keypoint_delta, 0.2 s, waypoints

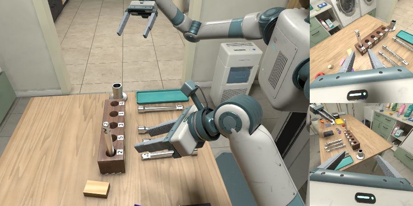R -98 409 971, -33 53 -78, -88 13 46, 128. L -17 451 385, -67 66 35, 48 2 88, 52. Camera 654, 1 65 76, 100 -1 0

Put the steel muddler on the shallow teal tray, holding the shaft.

R500500501500500499500500499 L450511538502517482517520475
